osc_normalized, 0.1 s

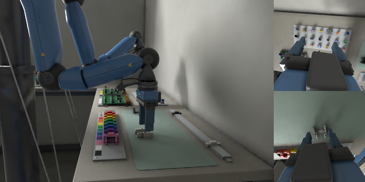R 431 -231 41, 0 -1 -100, 21 -98 1, 59. L 492 391 182, 39 16 -91, 3 -99 -16, 94. Base. Camera 368 -916 278, 4 98 -17, 100 -4 2

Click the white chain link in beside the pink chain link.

[0.001, 0.000, -0.023, 0.000, 0.000, 0.000, -0.25, 0.000, 0.000, 0.000, 0.000, 0.000, 0.000, -1.00, 0.000, 0.000, 0.000]
